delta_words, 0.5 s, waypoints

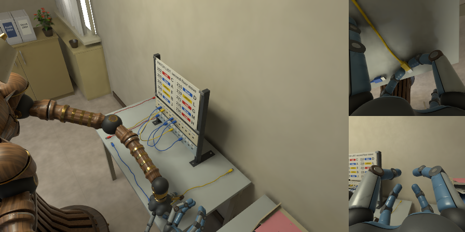R 102 919 497, 59 -42 69, 73 64 -23, 50, tips 0 -34 178, 35 0 179, 0 35 179, -35 0 179. L -51 1269 640, 0 100 0, 84 0 -55, 20, tips 0 19 163, 143 0 160, 0 -20 162, -144 0 160. Base. Camera 2049, 1 65 76, 100 -2 0

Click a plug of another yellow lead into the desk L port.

R right 0 close 1i500500500m500500500r500500500 L right 1 down 2 close 20t500493498i500500499m500508496r499500499 B500500500
